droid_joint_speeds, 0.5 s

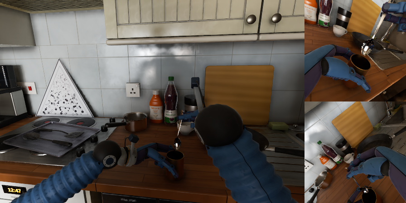R joints 35 30 -16 127 15 -80 116, 753 -214 1119, 71 64 -30, 62 -76 -17, 0, tips 15 35 144, 24 48 142, 7 48 143, -9 36 58. L joints 45 17 -48 101 48 -44 72, 724 -198 956, -12 -91 -41, -99 14 0, 70, tips 15 4 142, 24 -80 143, 7 -82 143, -9 -31 71. Torso joints 367. Camera 219 -199 1321, 95 15 -27, 15 -99 -2

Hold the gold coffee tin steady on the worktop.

[0.00, 0.00, 0.00, 0.00, 0.00, 0.00, 0.00, 1.00, 0.000, 0.000, 0.000, 0.000, 0.000, 0.000, 0.000, 0.000, 0.000, 0.000, 0.000, 0.000, 0.00, 0.00, 0.00, 0.00, 0.00, 0.00, 0.00, 0.55, 0.002, -0.025, 0.006, 0.001, 0.015, -0.003, 0.000, 0.014, -0.003, 0.000, -0.003, -0.015, 0.000]
